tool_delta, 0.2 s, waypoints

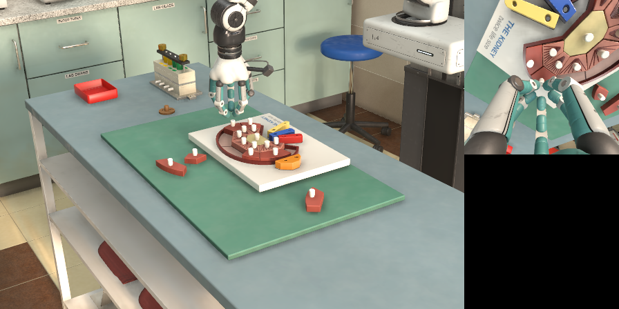R -29 652 1690, -1 100 9, -95 1 -32, 22, tips 0 -18 146, 16 -5 146, 12 16 147, -11 15 147, -18 -5 146. Base. Camera 1586, -2 42 91, 100 4 0

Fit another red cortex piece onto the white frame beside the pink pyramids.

R540566491500500500499t500499500i500500500m499499500r500500500l500499500 B500499500
